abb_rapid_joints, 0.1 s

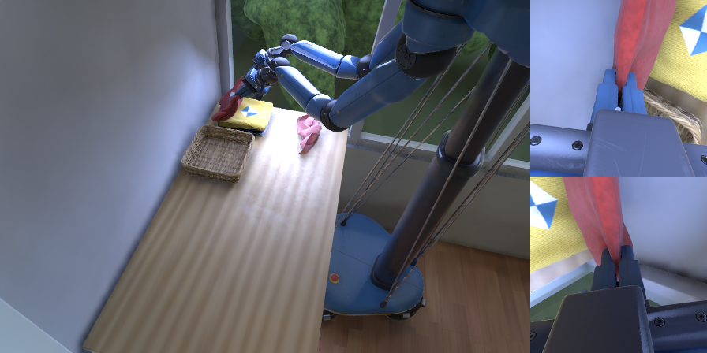R joints 0 21 76 20 -56 -113, 711 -153 194, 65 28 -70, 68 18 71, 8. L joints -31 27 68 -30 -59 -39, 680 -34 194, 71 7 -70, -68 -18 -71, 8. Torso joints 788. Base. Camera 62 968 1036, 29 -59 -75, -88 -47 3
T_ROB_R: MoveAbsJ [0.1,21.0,76.4,20.0,-56.0,-112.6], vmax, fine, tool0;
T_ROB_R: g_MoveTo 7.7;
T_ROB_L: MoveAbsJ [-31.1,26.6,67.7,-30.1,-58.9,-39.5], vmax, fine, tool0;
T_ROB_L: g_MoveTo 8.4;
Set_torso [788.3];
Set_base [0.0,0.0,0.0];

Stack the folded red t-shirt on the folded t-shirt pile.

T_ROB_R: MoveAbsJ [0.3,18.7,77.6,20.1,-55.0,-112.8], vmax, fine, tool0;
T_ROB_R: g_MoveTo 4.3;
T_ROB_L: MoveAbsJ [-32.1,24.8,68.3,-31.1,-58.5,-37.7], vmax, fine, tool0;
T_ROB_L: g_MoveTo 7.3;
Set_base [0.0,-0.1,0.0];
